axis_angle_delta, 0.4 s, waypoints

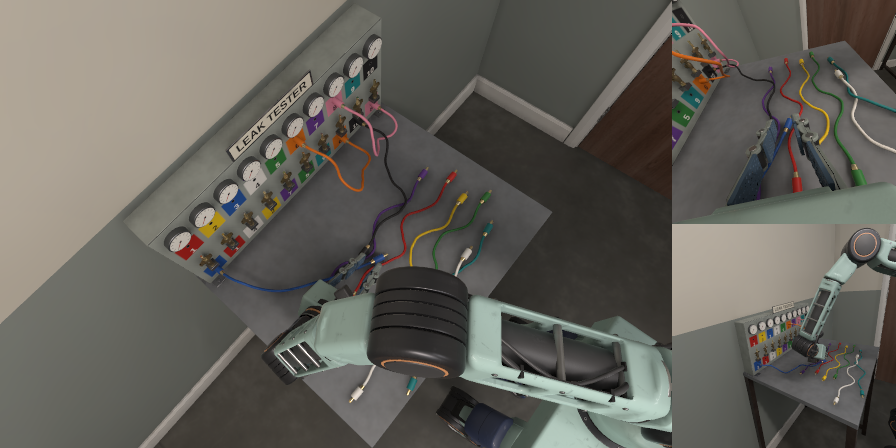R 488 58 68, 10 -83 -55, -99 -12 1, 28. Base. Camera 319 224 938, 30 -21 -93, -75 -65 -10

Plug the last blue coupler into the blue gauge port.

position: 0.6 -1.5 -0.3; rotation: 0.00 0.00 -1.00 14.0
base: 0.1 0.0 0.0
